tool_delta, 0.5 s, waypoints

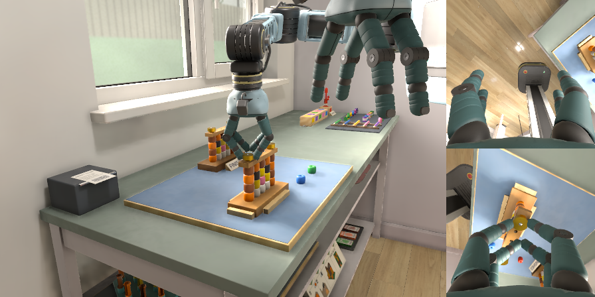R 48 194 701, 2 100 9, -98 0 18, 17, tips 18 -17 130, 19 17 131, -19 6 127, -19 -5 127. L 153 48 387, 0 100 0, -23 0 97, 112, tips 19 66 131, 19 -66 131, -19 -66 131, -19 66 131. Base. Camera 337, -1 26 97, 100 4 0

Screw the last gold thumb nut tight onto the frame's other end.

R511483499512500633485t500514495i500478491m500491496r500509495 L500500500500500500500 B500500500
